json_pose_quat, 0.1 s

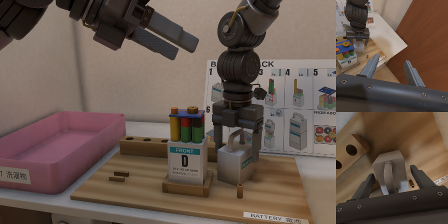R 490 -373 879, 0 0 -100, -58 -82 1, 86. L 251 -248 1149, 28 -82 -50, -87 -44 22, 60. Camera -197 -267 1178, 96 8 -27, 7 -100 -4
{"right": {"position": [0.490, -0.373, 0.879], "rotation": [0.002, 0.953, -0.302, -0.001], "gripper": 0.086}, "left": {"position": [0.251, -0.248, 1.149], "rotation": [0.339, 0.765, -0.408, 0.365], "gripper": 0.060}}

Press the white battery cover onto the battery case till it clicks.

{"right": {"position": [0.490, -0.373, 0.880], "gripper": 0.046}, "left": {"position": [0.251, -0.249, 1.149]}}
